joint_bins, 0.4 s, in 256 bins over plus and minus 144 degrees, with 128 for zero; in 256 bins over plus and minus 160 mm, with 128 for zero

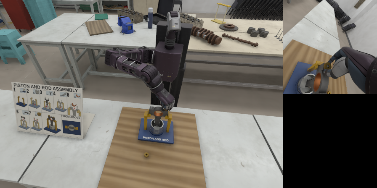R joints 113 23 -95 91 117 -57 -10, 476 71 228, -1 -1 -100, 23 97 -1, 10, tips 12 24 104, 12 56 105, 6 37 61, -9 34 54, -18 33 49. Torso joints 559. Base. Camera 998 111 789, -70 -23 -68, -30 95 0

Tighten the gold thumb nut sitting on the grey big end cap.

144 121 113 138 110 131 188 0 129 130 127 128 127 127 128 128 126 128 128 127 128 128 127 128 128 128 128
